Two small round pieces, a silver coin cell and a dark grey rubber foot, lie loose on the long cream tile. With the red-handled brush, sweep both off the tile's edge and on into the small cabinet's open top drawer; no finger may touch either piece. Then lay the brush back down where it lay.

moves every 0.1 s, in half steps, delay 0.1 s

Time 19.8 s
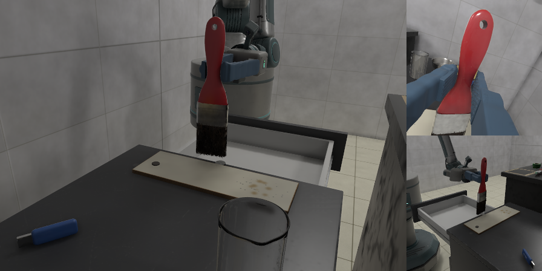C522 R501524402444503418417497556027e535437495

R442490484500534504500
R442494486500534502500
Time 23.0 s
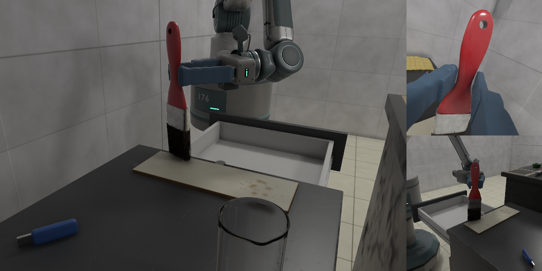C522 R487528408408505460460498592027e539447488

R520498522
hold
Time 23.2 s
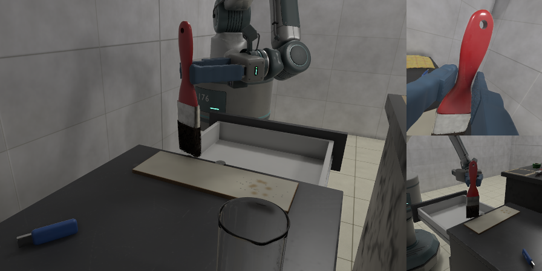C522 R492528412408505460460498592027e543445489

hold
hold
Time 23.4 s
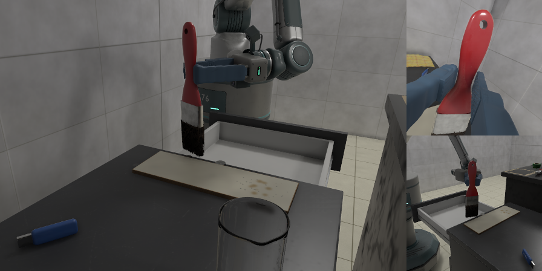C522 R492528413408505461460498592027e543445489

R489490513500510500500
R476486525500522502500
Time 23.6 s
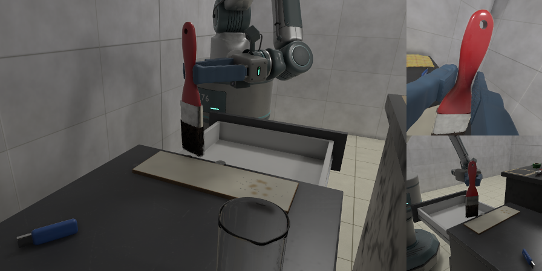C522 R492528413408505461461498592027e542445489

R469490529498532502500
R467498530498536500500
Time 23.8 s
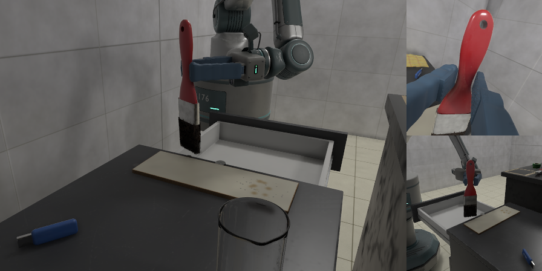C522 R490527415405504468468498595027e542446489

R467502528500534498500
R470504525500528498500
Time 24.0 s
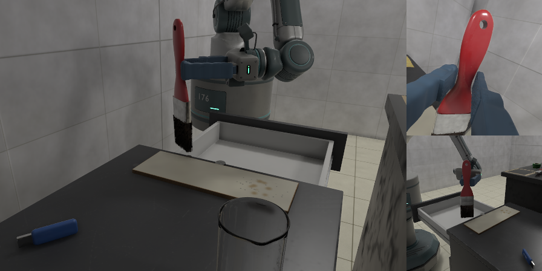C522 R486527418402504481481498598027e541449487

R484502516500516500500
R495498507
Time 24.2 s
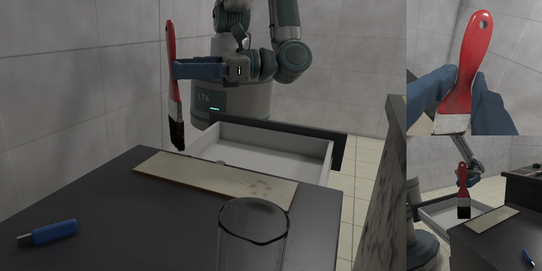C522 R483528421400505493493498600027e539452485

hold
hold
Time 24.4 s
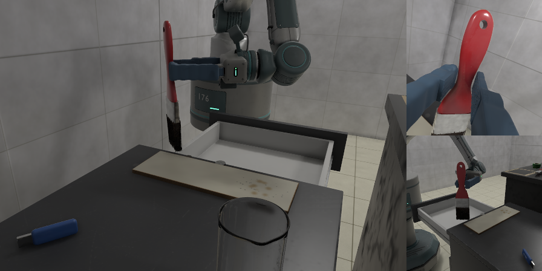C522 R482528421400505494494498600027e539452485

hold
R498500502
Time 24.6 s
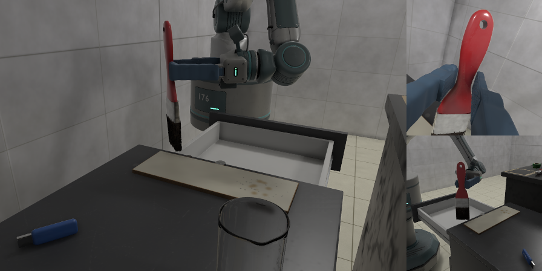C522 R482528421400505494494498600027e539452485

R498504500
R498506500
